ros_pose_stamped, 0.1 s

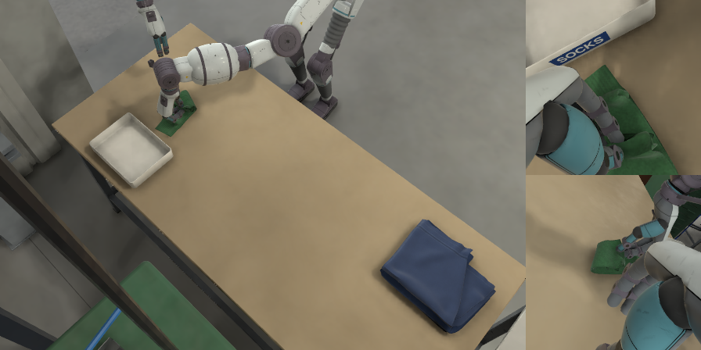R 759 -208 135, 0 0 -100, 50 86 0, 50, tips 21 23 153, 30 93 154, 6 93 154. L 886 16 50, -57 -8 -82, -81 -11 57, 0, tips 21 -52 151, 29 -71 153, 6 -70 152. Base. Camera 1520 1111 1677, -34 -35 -88, -68 73 -2
right_pose: {position: {x: 0.7585, y: -0.2076, z: 0.1348}, orientation: {x: 0.262, y: 0.965, z: -0.002, w: 0.001}}
right_gripper: {position: 0.0502}
right_thumb: {thumb_x: 0.0213, thumb_y: 0.0226, thumb_z: 0.1531}
right_index: {index_x: 0.0299, index_y: 0.0930, index_z: 0.1544}
right_middle: {middle_x: 0.0059, middle_y: 0.0934, middle_z: 0.1543}
left_pose: {position: {x: 0.8865, y: 0.0164, z: 0.0499}, orientation: {x: 0.718, y: -0.628, z: -0.197, w: 0.227}}
left_gripper: {position: 0.0000}
left_thumb: {thumb_x: 0.0209, thumb_y: -0.0518, thumb_z: 0.1505}
left_index: {index_x: 0.0294, index_y: -0.0708, index_z: 0.1534}
left_middle: {middle_x: 0.0058, middle_y: -0.0702, middle_z: 0.1521}
base: {forward: 0.0000, left: 0.0000, turn_left: 0.000}

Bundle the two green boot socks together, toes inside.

right_pose: {position: {x: 0.7587, y: -0.2079, z: 0.1348}, orientation: {x: 0.262, y: 0.965, z: -0.002, w: 0.001}}
right_thumb: {thumb_x: 0.0215, thumb_y: 0.0225, thumb_z: 0.1530}
right_index: {index_x: 0.0299, index_y: 0.0936, index_z: 0.1544}
right_middle: {middle_x: 0.0052, middle_y: 0.0936, middle_z: 0.1544}
left_pose: {position: {x: 0.8875, y: 0.0166, z: 0.0465}, orientation: {x: 0.719, y: -0.627, z: -0.199, w: 0.224}}
left_thumb: {thumb_x: 0.0234, thumb_y: -0.0621, thumb_z: 0.1465}
left_index: {index_x: 0.0295, index_y: -0.0606, index_z: 0.1497}
left_middle: {middle_x: 0.0060, middle_y: -0.0695, middle_z: 0.1517}
